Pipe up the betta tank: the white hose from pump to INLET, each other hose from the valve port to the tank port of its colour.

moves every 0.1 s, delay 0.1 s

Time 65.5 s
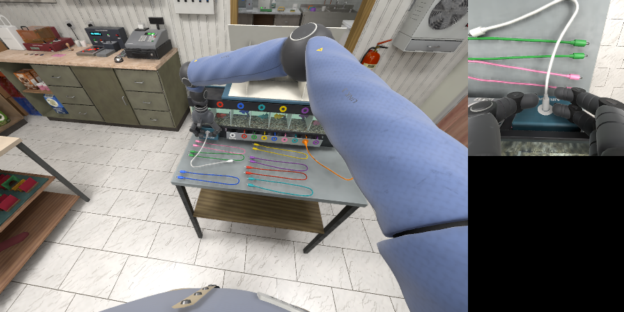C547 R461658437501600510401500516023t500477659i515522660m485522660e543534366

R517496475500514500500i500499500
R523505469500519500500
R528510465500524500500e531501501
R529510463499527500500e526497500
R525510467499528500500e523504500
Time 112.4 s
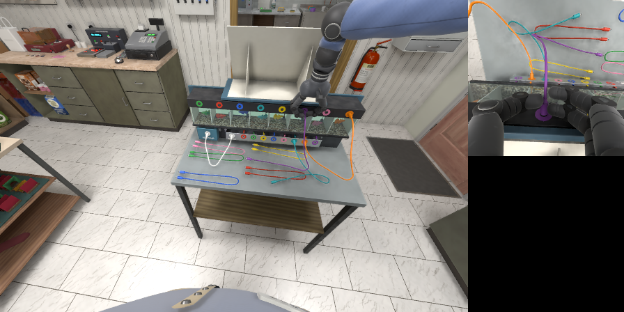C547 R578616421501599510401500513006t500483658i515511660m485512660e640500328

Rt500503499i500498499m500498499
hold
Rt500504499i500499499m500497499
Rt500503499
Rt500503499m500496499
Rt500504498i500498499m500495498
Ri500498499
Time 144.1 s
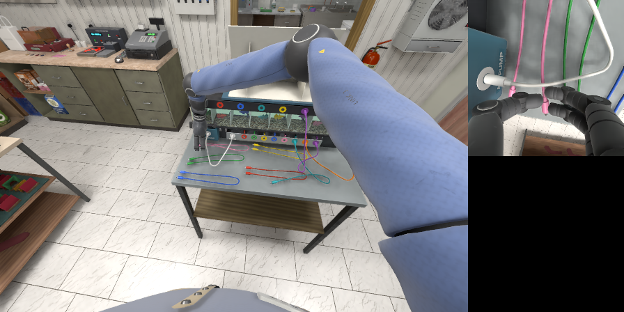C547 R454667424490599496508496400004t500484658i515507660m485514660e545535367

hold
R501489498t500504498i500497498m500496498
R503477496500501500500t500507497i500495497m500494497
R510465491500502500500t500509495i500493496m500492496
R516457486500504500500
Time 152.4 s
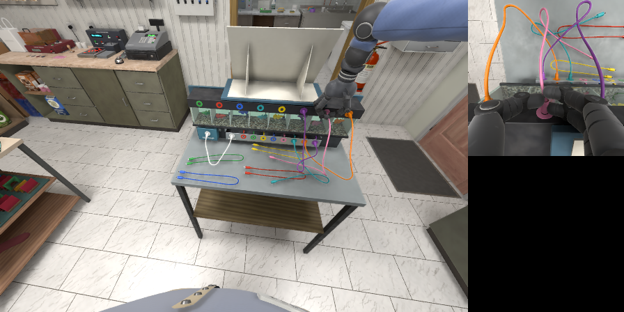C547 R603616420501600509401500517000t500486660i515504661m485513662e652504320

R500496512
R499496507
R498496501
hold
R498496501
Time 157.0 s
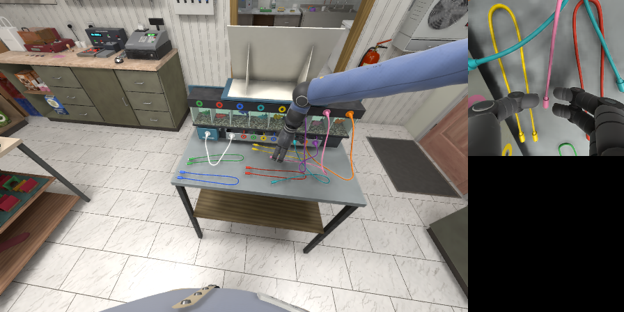C547 R557669409490599504460500409021t500478658i515521660m485522659e634525342

R495504500497500493500e482509514
R490511502494499486500e460519529
R487514502494498486500e460524528
R490512501497499491500e473520518
R496507499499500495500e486511509
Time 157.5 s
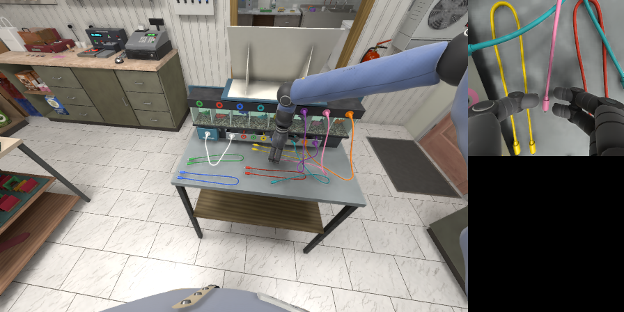C547 R554674409506600497461500408021t500478658i515521660m485522659e621533351

Re492506505
hold
hold
hold
hold
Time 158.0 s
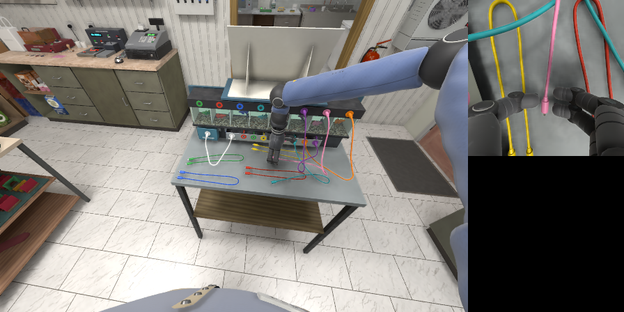C547 R553675410509600497461500408021t500478658i515521660m485522659e619533353

hold
R499498498
hold
hold
R498499499
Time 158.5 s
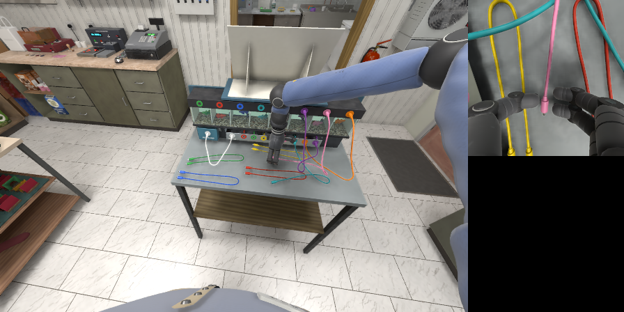C547 R553675409509600497461500408021t500478658i515521660m485522659e619533352

hold
Rt500502500i500498500m500498500
R500499499t500504500i500495500m500496500
Rt500504500
R500500499t500504500i500495500m500496500
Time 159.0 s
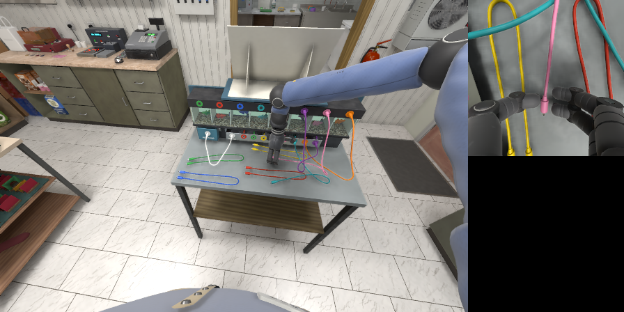C547 R553676409509600497461500408015t500481658i515517660m485519659e619534352

Rt500503500i500495500m500496500
Rt500503500i500495500m500496500
Rt500503500i500495500m500496501
Rt500504500i500495500m500496501
Rt500499500i500495500m500500501
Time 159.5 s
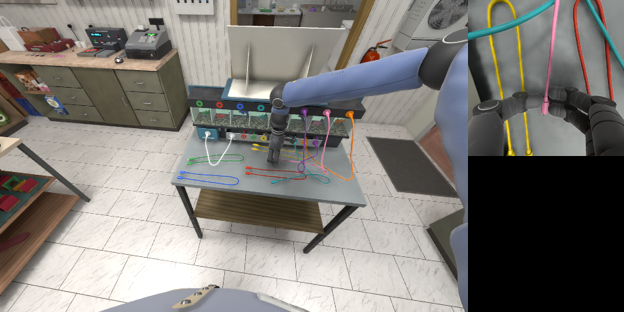C547 R554676409509600497461500408005t500485659i515511660m485514660e619534352

Ri500495500m500501500
Ri500494499
Ri500494500
Rt500502499i500499499m500498499
Rt500504498i500499498m500496498
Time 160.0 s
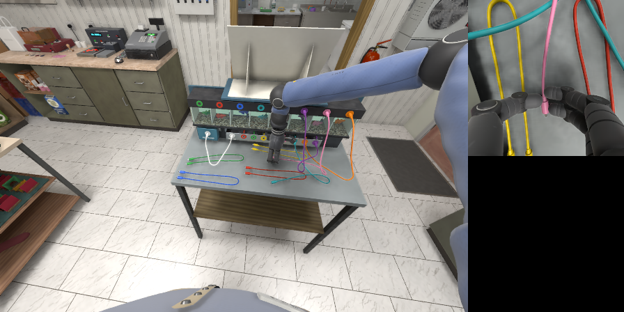C547 R554676409509600497461500408004t500483659i515505661m485515661e619534352

R499498499
R499495499i500499499
R499492499t500504499
R500487499m500497499
R501481498
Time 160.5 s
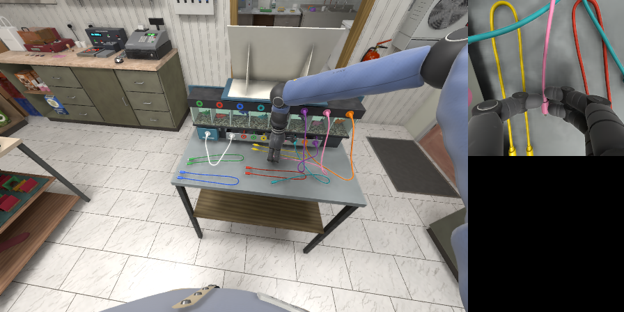C547 R554674409509600497461501408003t500484659i515506660m485514660e619533352

R501479498
R502481498m500496499
R501488498
hold
hold
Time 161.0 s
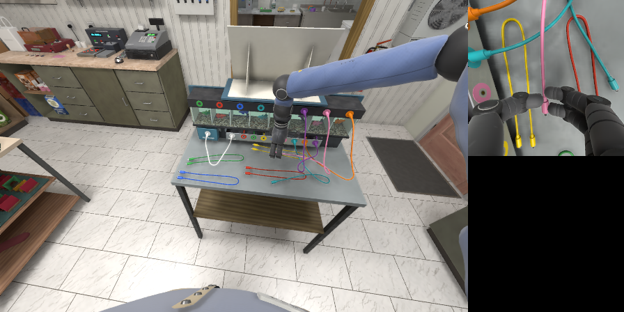C547 R555666409509600497461501408003t500484659i515506660m485514661e622528350

hold
hold
R498493499500503500500t500505498i500497499m500496498
R498487499500508501500t500507496i500495498m500494497
R497487499501514502500t500509495i500493497m500492496
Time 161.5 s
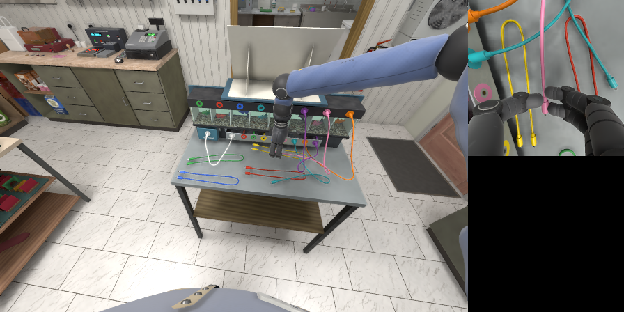C547 R555663409508600496456500410003t500485659i515506660m485514661e623527349

R496491500501520502500i500493496
R497492501502525503500t500510494i500493496m500491495e509506496
R498491501503528503500t500512493i500492495m500489495
R501489501503530503500t500514492i500491495m500488494
R504489502504530503500t500514491i500491494
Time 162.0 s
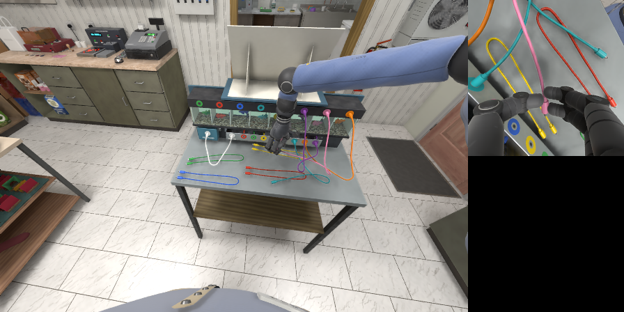C547 R554659410502600498419500441001t500485660i515505660m485513661e629529346

R506489503505529503500t500514491i500490494m500487493
R507490504505529502500t500515490e515505491
R508490505504530502500i500489493m500486493e513505492
R510491505504529501500t500516490e511504493
R511494504504526500500t500516489i500489493
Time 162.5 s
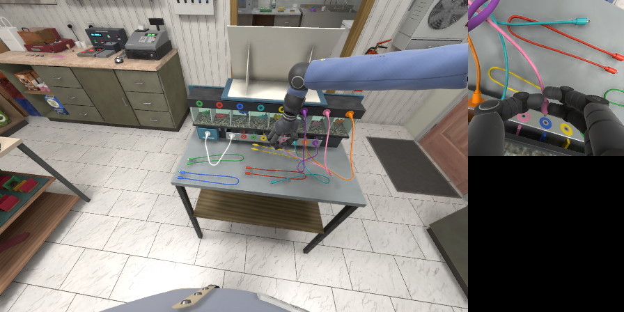C547 R559654413500600507400500494001t500485660i515504660m485513661e637532341

R511497504503523500500
R510507506502517500500t500517489i500488493m500485492
R507517507502512500500
R503519507501506499500t500518488i500487492m500484491
R501514505501502499500
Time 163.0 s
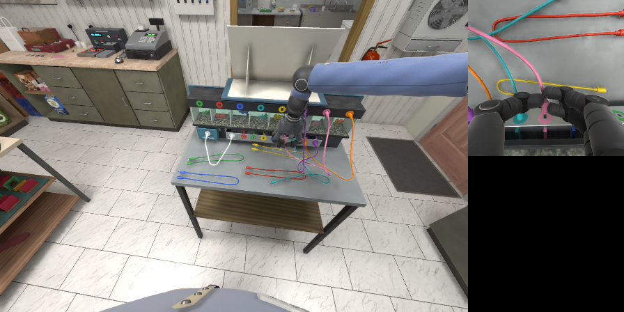C547 R564660417503599510403500524000t500486660i515504660m485513661e639537341

R499507502t500519487i500486491m500483491
hold
hold
hold
hold
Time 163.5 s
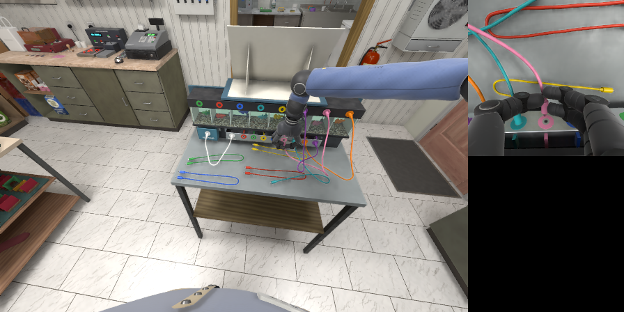C547 R564662417503599511403500524000t500485660i515504660m485513661e638539341

R500499505499498500500
R501499510499497500500
R501500509499498500500e496500503
R501500506
R500499505
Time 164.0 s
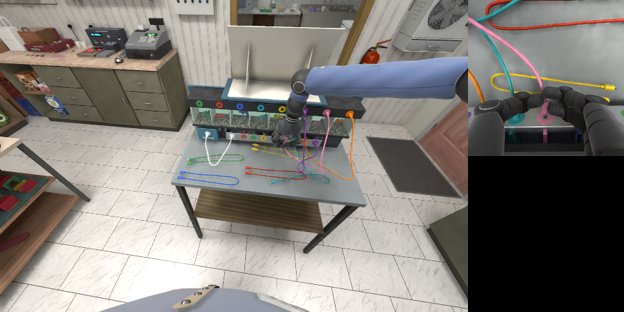C547 R565663421502600509402500521000t500485660i515504660m485513661e636538343

R499499504
R499498502
hold
hold
R499498502t500522484i500484489m500481489
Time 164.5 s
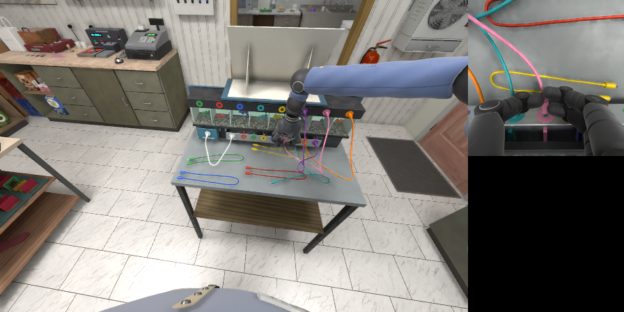C547 R565663422502600509402500521000t500485660i515504660m485513661e636539343

R499497502500499500500t500524482i500483488m500479487
R499497502i500482488
R499497503501499500500t500525482
R500497506501499500500
R500497508m500478487
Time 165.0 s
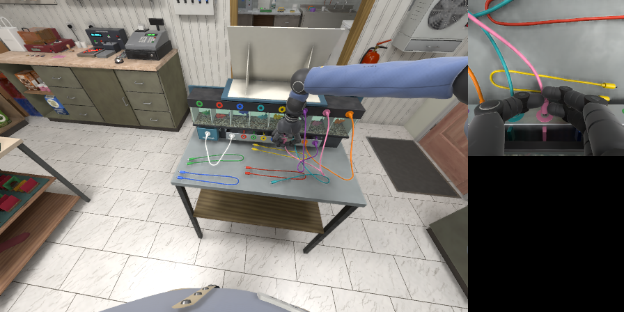C547 R565663423502600509402500519000t500486660i515503660m485513661e636539344

R500497510i500482487
R501497513
hold
hold
R500498504
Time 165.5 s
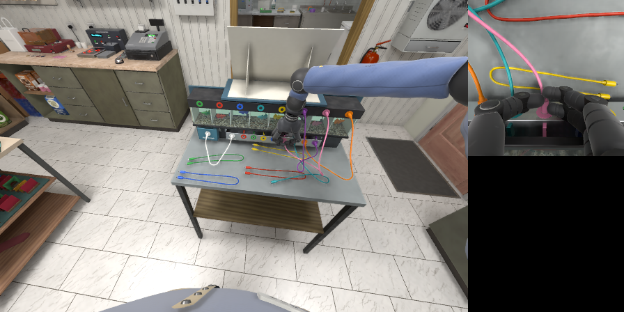C547 R565663425502600509402500519000t500486660i515503660m485513662e635539345

R499498500
hold
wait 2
R499498500t500523483i500485489m500480487
Rt500512491i500496495m500490493
Rt500500497i500509499m500501497
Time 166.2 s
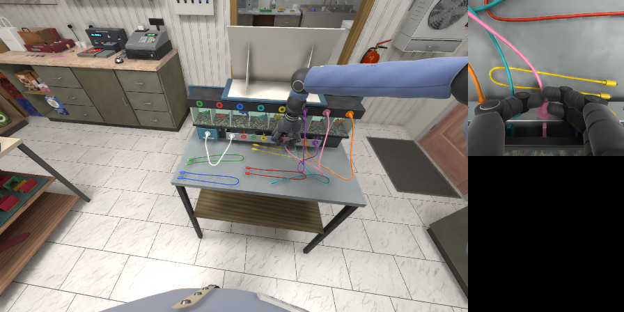C547 R565663424502600510402500519000t500486660i515503660m485513662e636539344

Rt500495499i500514500m500505498
Rt500494499i500514501m500505499
R498496499m500505500
R496491496i500503501m500504501
R494484494t500500499
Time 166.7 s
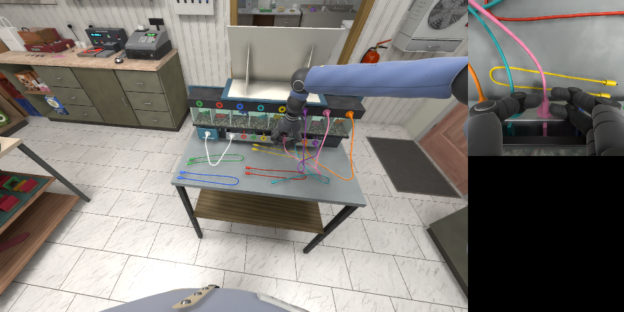C547 R565662424502599510402500519016t500480659i515519660m485518660e636538343

R485482489t500501500i500499500m500501500e495490502
R474484484m500499500
R461491482
R453498485499500500500e475500516
R451501495e464490520
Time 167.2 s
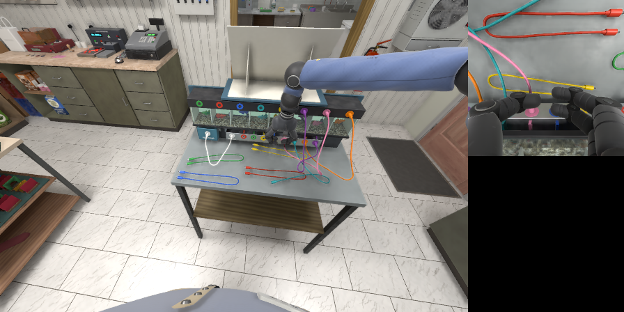C547 R551655417502599510402500519015t500481659i515518660m485518660e629534347

R454502505499501500500e459489521
R460502511e462498519
R467504513
R477513514
R486521513
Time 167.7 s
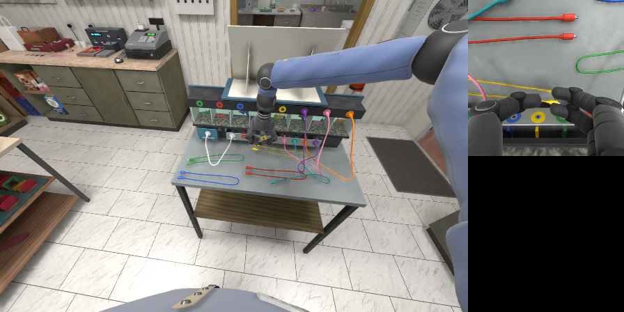C547 R530658421502600508402501520015t500481659i515518660m485518660e610533357

R493520510
R497515506
R499507503
hold
hold
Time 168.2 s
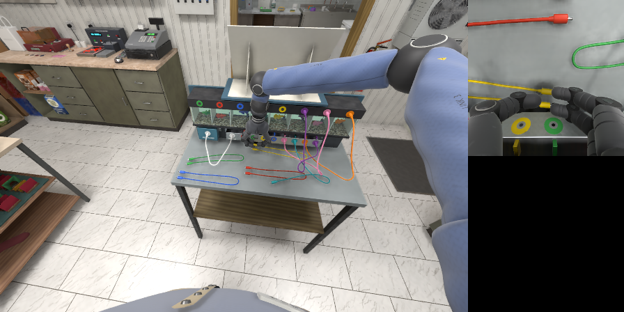C547 R527667426502600509402500520015t500481659i515518660m485518660e607538358

hold
hold
R504504500499500500500t500497500i500503500m500503500
R509510500
R510514500499501500500
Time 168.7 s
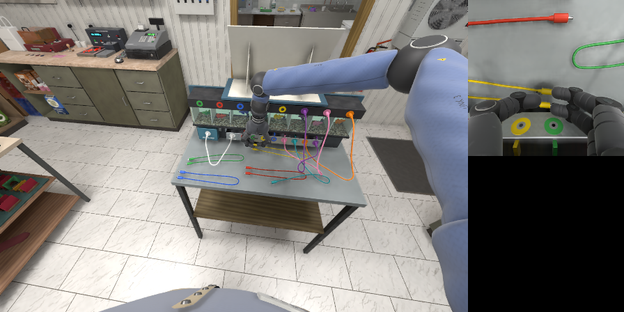C547 R529668426502600508402500520017t500480659i515519660m485519660e608540358

R509515500m500501500e502509500
R505512500
R500508498
R498504491500500500500
R497501484
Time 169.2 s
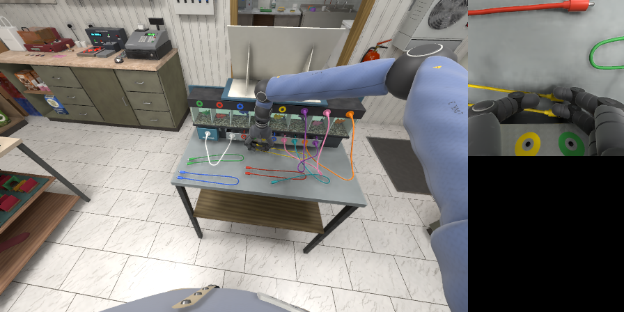C547 R532675425502600507402500521021t500478658i515521660m485521660e609543358

R497499481
R496498479
R496498479
R496499479
R496499480e504498498
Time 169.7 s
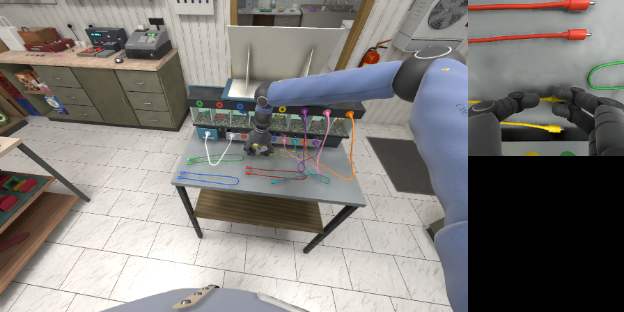C547 R531675415502600507402500521021t500478658i515521660m485521660e614544356

R497499482e504498498
R498498490
R499499496
R499499499
hold
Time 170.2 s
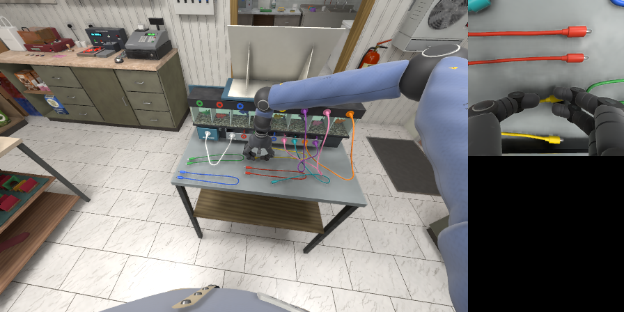C547 R530675409502600507402500521021t500478658i515521660m485521660e615542356

hold
R498490498500496500500
R497482496500491500500
R496481492501483500500
R496484489501476500500
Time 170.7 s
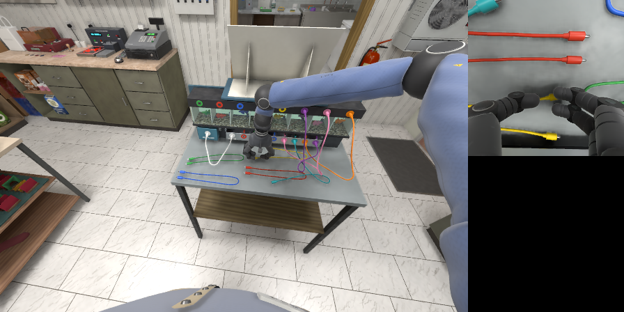C547 R530672408501600507401500514020t500478659i515521660m485521660e616540355

R495489488500472499500e503486497
R495492488500470499500e501487498
R494495488500469500500e504492497
R495497488500470500500e504494497
R495498487501470500500e503493497
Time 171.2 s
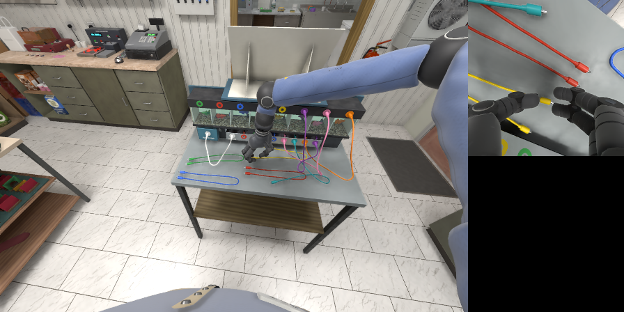C547 R528667403497600508408500462020t500478659i515521660m485521660e618533353

R495498487501469500500e504494497
R494499487500469500500e503496498
R494499489500470500500e500494499
R495501488500470501500e499494499
R495502488500472501500
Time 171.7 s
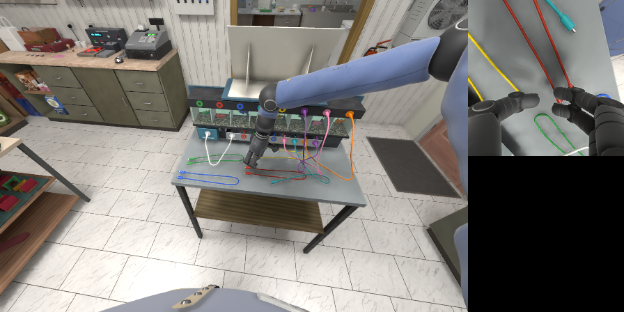C547 R525667396493600506445501417020t500478659i515521660m485521660e618528352

R496503491500478500500
R497504494500485500500
R498502497500492500500
R498500498
hold
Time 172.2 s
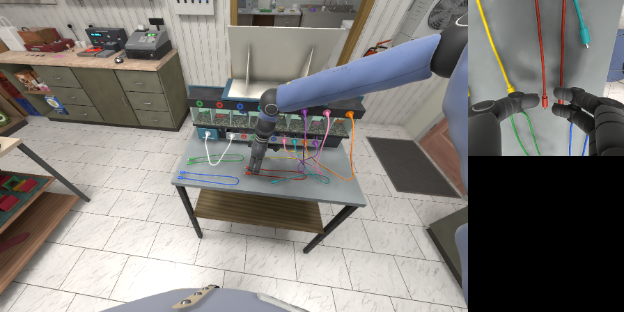C547 R524669392490599503479500402020t500478659i515521660m485521660e618526352

hold
hold
R495508501495497501500
R491517503490494502500
R491519503491495501500
R495514502495497501500
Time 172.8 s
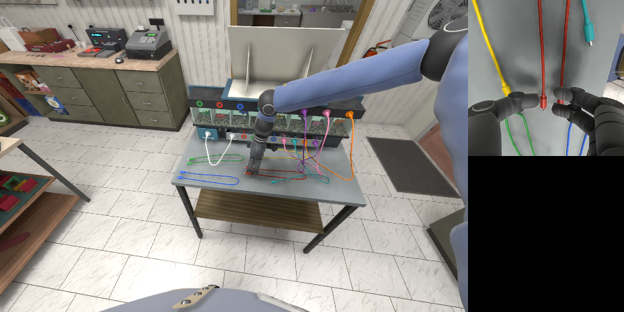C547 R521674393488599493484491402021t500478659i515521660m485521660e613532355

R497507499
hold
hold
Rm500501502
hold
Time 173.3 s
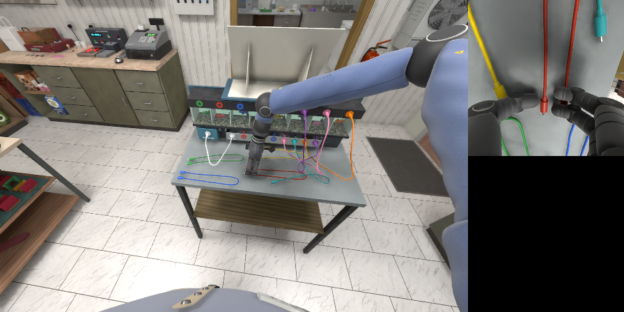C547 R520677393487599489486487402020t500478659i515521660m485520659e612534356

Rm500502502
hold
hold
R500501499t500505500i500495500m500496501
R500502499
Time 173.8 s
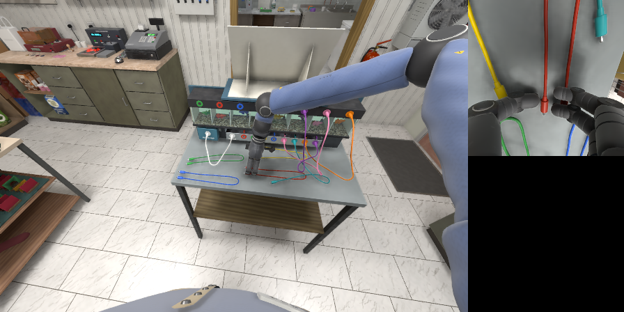C547 R520677393487599489486487402020t500478659i515521660m485520659e613534356

Rt500505500i500495500
Rt500503500i500494499m500497501
Rt500503500m500497501
Rt500499500i500495500m500501502
Rt500498500i500495500m500502501
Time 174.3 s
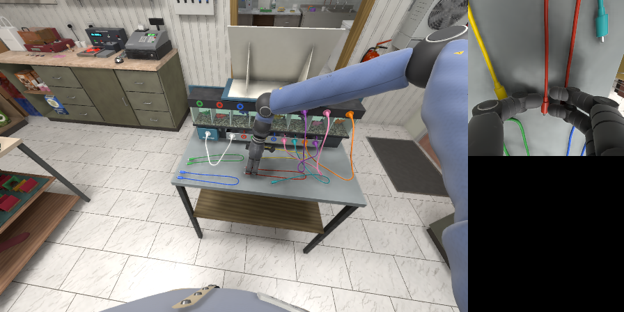C547 R520677393487599489486487402007t500484659i515514660m485513659e613534356

Ri500495500
Ri500495500
Ri500495500
Ri500495500
Rt500501500i500500499
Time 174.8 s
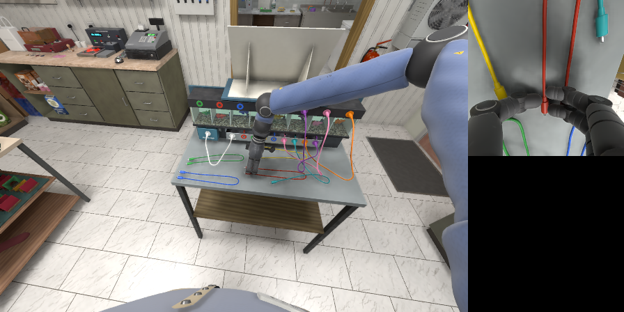C547 R520677393487599489486487402006t500482658i515507660m485514658e613534356

Rt500504499i500499499m500500501
Rt500507498i500497498m500498500
R499498499t500507497i500495497m500497499
R500493499501500499500t500506497m500496499e498495500
R501486499502500499500i500495498m500496499e500488498
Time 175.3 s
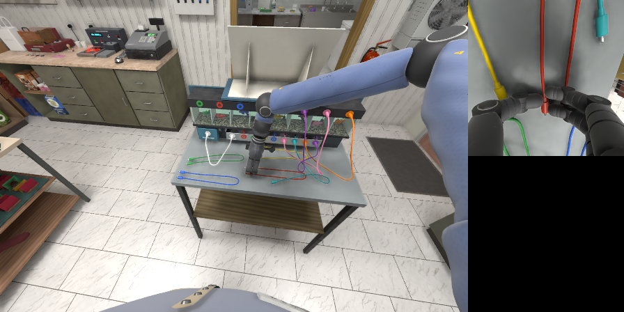C547 R520677393487599489486487402003t500484658i515507660m485514659e613534356

R501480498503500499500t500503499i500497499m500497500
R502479497504500499500m500498500
R502482498504500499500
R501490499
R500496500501500500500m500497499
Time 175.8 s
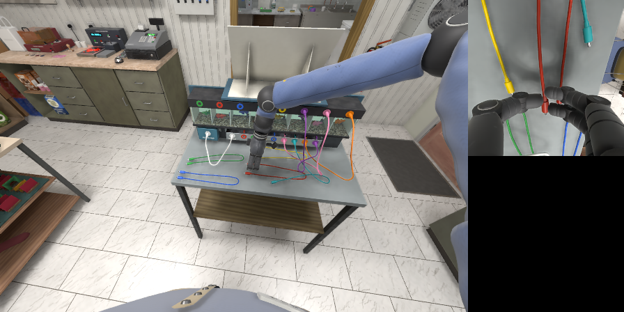C547 R522668393489599495486493401004t500484659i515506660m485514660e615526353

hold
hold
R495493498500504500500t500504498i500496498m500497498
R491488498500509500500t500507496i500494497m500495497
R486487498501515500500t500509495i500492496m500493496
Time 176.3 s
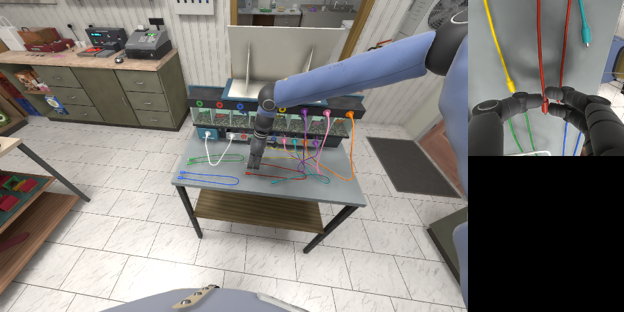C547 R521666392489599496481494402003t500484659i515506660m485514660e615525353

R482490499501521500500
R480491504501525501500t500511494i500492495m500491496e494506504
R481490512502527501500t500513493i500490494m500490495e493504504
R486489524502526501500t500514491i500489493m500488494e491505505
R493490533502524501500t500516490i500488492m500486493
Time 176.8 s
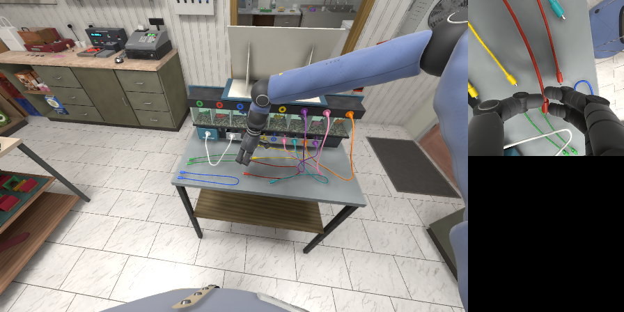C547 R512660397488599504441496419002t500485659i515505660m485514660e612527355

R496490536503526500500t500518489i500486492m500485492
R497491533503528500500t500518488i500486491m500484491
R496492527503529500500e487505506
R497493520502530499500t500519487e486504506
R497493515502530499500e486505506
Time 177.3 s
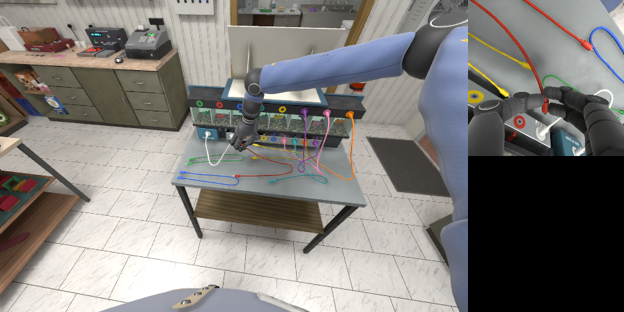C547 R510656415492599513408498460001t500485659i515504660m485514661e605529358

R497493512502529499500e486505506
R497495511502528499500i500485491e483506507
R498499509501526499500e483508507
R498507509501520500500e487512506
R499514509501514500500
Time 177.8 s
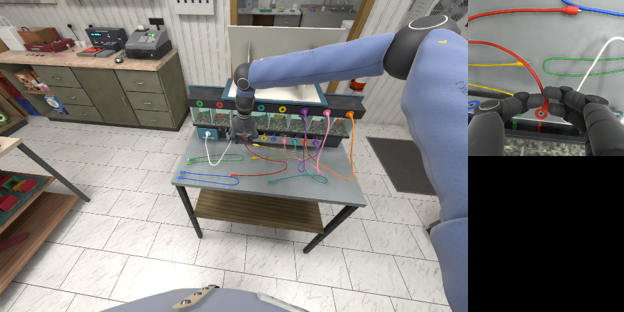C547 R510655421501599517400500508001t500485659i515504660m485514661e599531360

R500516508501509499500t500518489i500487492m500484492
R499514505t500514491i500489494m500487494
R499507502t500511493i500492495m500490495
R499501499500500500500t500510494i500492496m500491496
hold
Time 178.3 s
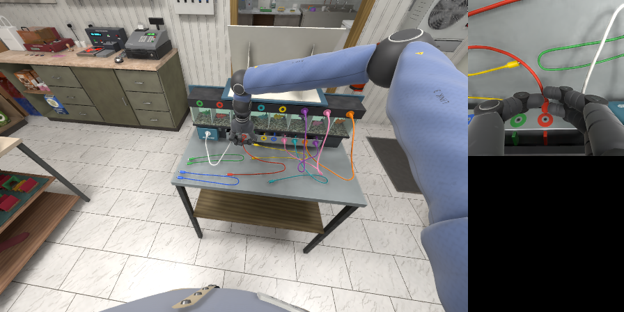C547 R510662425504598517403500522001t500485660i515504661m485514661e595537362

hold
hold
hold
hold
hold
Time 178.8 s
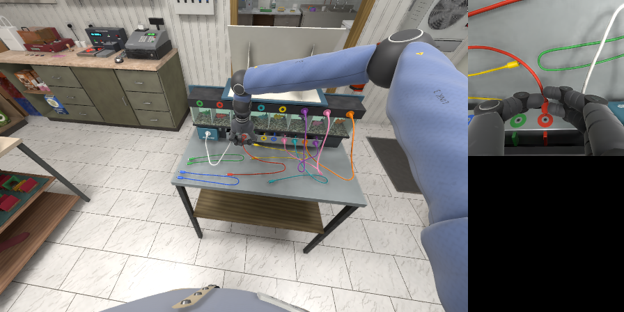C547 R510662425504598517403500522001t500485660i515504661m485513661e595537362

hold
hold
hold
hold
R500498505498501500500
R501498510496502501500
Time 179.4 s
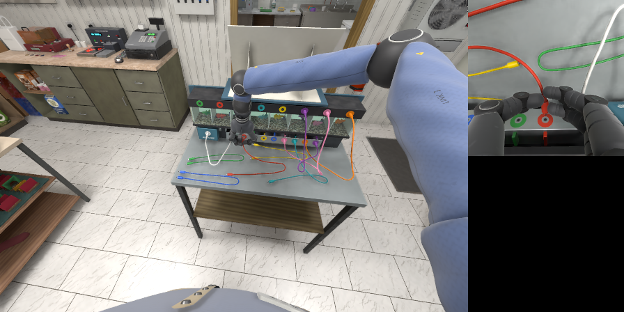C547 R510662425504599516403500522001t500485660i515504661m485513661e595537362

R501500509
R501501506
R500500504
R499498504
R499498503t500512493i500491495m500490495
